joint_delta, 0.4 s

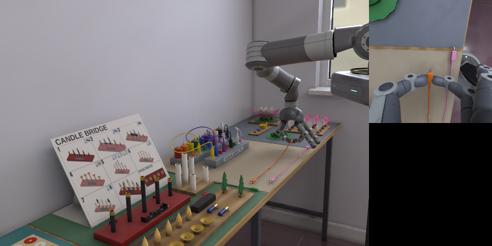R joints 31 95 -65 102 -61 -77 -73, 120 -501 39, -6 2 -100, -76 65 5, 8, tips 0 -18 157, 30 112 167, 0 13 159, -30 111 168. Torso joints 917. Base. Camera 798 1182 570, -9 -97 -23, -99 10 -4

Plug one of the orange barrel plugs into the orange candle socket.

R462487464413397491708492t500505498i500489506m500493497r500492505 T498 B500500500
